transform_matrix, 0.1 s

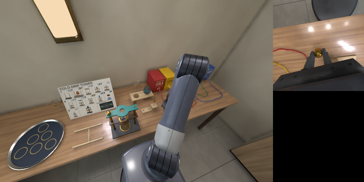R 367 -261 85, 1 0 -100, -15 99 0, 27. Base. Camera 17 127 803, 66 -22 -72, -31 -95 0
matrix: -0.989 -0.149 0.008 0.367 -0.149 0.989 0.002 -0.261 -0.009 0.001 -1.000 0.085; gripper: 0.027
base: 0.000 0.000 0.000

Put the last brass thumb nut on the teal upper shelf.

matrix: -0.956 -0.295 0.008 0.368 -0.295 0.956 0.004 -0.220 -0.008 0.001 -1.000 0.122; gripper: 0.014
